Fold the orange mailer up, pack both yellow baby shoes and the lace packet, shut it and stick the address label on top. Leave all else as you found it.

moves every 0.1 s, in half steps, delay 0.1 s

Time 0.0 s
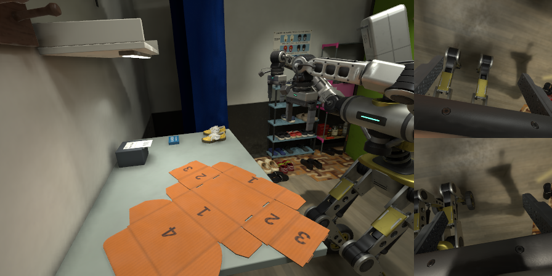C521 R591558535500600500477500597110e650528569 L582564440500600500477500597110e623522381

hold
R500496500 L500496500
R500488500e500488500 L500488500e500488500
R500478500e500476500 L500478500e500476500
R500468500e500466500 L500468500e500466500
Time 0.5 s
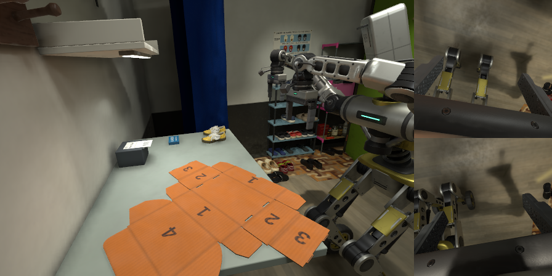C521 R591556535500600500477500597110e650527569 L582562440500600500477500597110e623521382

R500458500e500460500 L500458500e500460500
R500448500e500452497 L500448500e501454502
R500448500e500452497 L500450500e501454502
R500456500e500456500 L500456500e500458500
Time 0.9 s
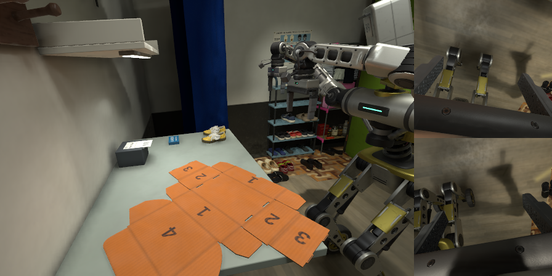C521 R591546535500600500477500597110e650518568 L582552440500600500477500597110e623512382

R500456500e500458500 L500456500e500458500
R500460500e500460500 L500458500e500458500
R500460500e500460500 L500460500e500458500
R500458500e500458500 L500460500e500458500
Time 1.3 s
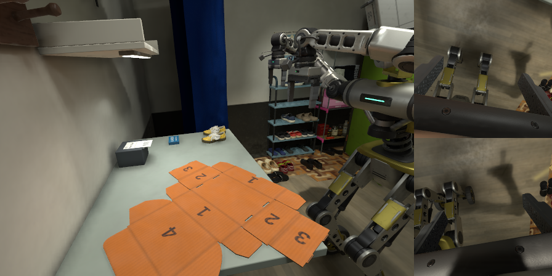C521 R591537535500600500477500597110e650509568 L582543439500600500477500597110e624503382

R500456500e500458500 L500458500e500458500
R500460500e500460500 L500460500e500460500
R500462500e500460500 L500460500e500460500
R500462500e500460500 L500460500e500460500
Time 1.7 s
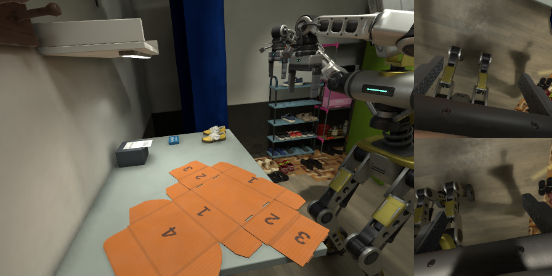C521 R591528535500600500477500597110e650500568 L582534440500600500477500597110e624494382

R500460500e500460500 L500460500e500460500
R500460500e500460500 L500460500e500460500
R500462500e500460500 L500462500e500460500
R500462500e500462500 L500462500e499462498
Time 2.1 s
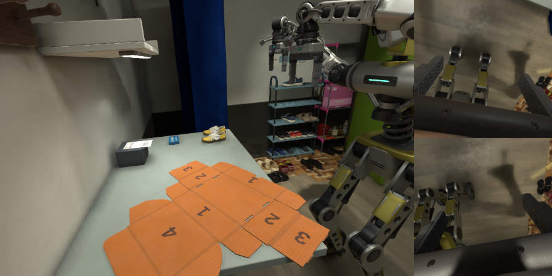C521 R591519535500600500477500597110e650491568 L582525440500600500477500597110e624485382

R500462500e498462501 L500462500e499462498
R500466500e500464503 L500466500e499462498
R500476500e501470504 L500476500e498466497
R500488500 L500488500e499482498
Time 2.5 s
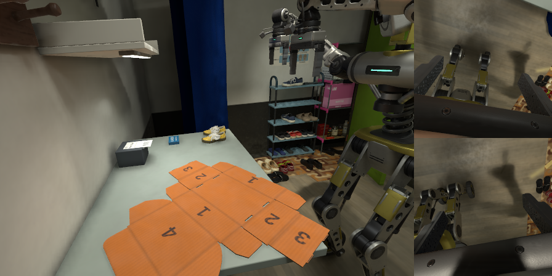C521 R591512535500600500477500597110e650483568 L582518440500600500477500597110e623477382

hold
hold
hold
hold
hold
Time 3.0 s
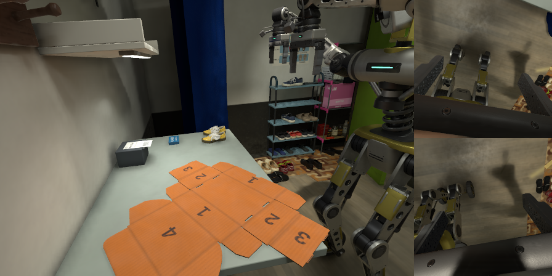C521 R591511535500600500477500597110e650481569 L582517440500600500477500597110e623475381

B503500500
B512500500
B525500500
B538500500
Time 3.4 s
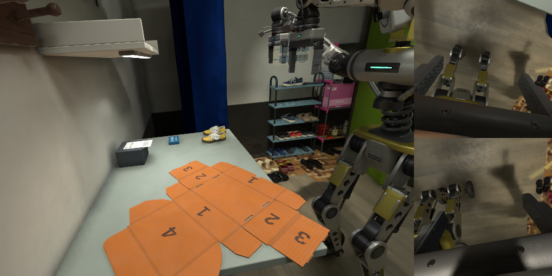C521 R588511534499600500477500597110e648481568 L580516439500600500477500597110e621475381

B548500500
B555500500
B560500500
B564500500
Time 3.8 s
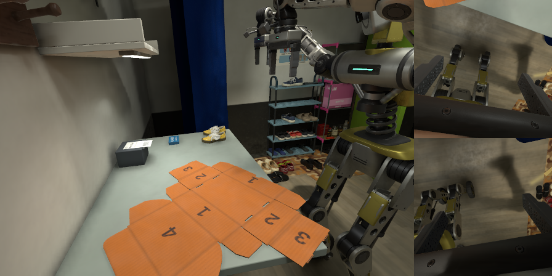C521 R567511529500600500477500597110e629481564 L559517434500600500477500597110e603474377

B565500500
B563500500
B558500500
B551500500
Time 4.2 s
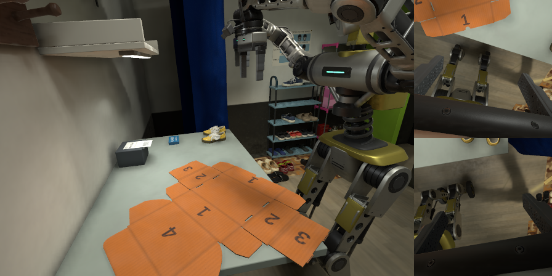C521 R540511523500600500477500597110e602481557 L531517427500600500477500597110e576475370

B542500500
B532500500
B520500501
B508500501
